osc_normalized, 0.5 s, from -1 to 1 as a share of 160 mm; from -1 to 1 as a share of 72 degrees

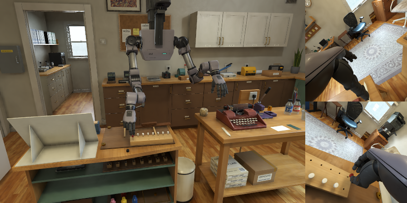R 628 -281 946, 0 0 -100, 98 -18 0, 18, tips 15 30 124, 22 63 125, 5 63 125, -11 40 66, -27 38 59. L 488 350 1125, 0 0 -100, -100 0 0, 96, tips 15 12 123, 26 -105 124, 5 -106 125, -16 -106 122, -40 -102 103. Base. Camera 1685 -349 1478, -94 17 -30, 18 98 -1

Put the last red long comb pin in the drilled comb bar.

[0.002, 0.000, -0.111, -0.002, -0.006, 0.000, 0.92, 0.000, 0.039, 0.000, 0.001, -0.055, 0.001, 0.000, -0.055, 0.001, 0.000, 0.000, 0.000, 0.000, 0.000, 0.000, 0.000, 0.000, 0.000, 0.000, 0.000, 0.000, -1.00, 0.000, 0.000, 0.000, 0.000, 0.000, 0.000, 0.000, 0.000, 0.000, 0.000, 0.000, 0.000, 0.000, 0.000, 0.000, 0.000, 0.000, 0.000]
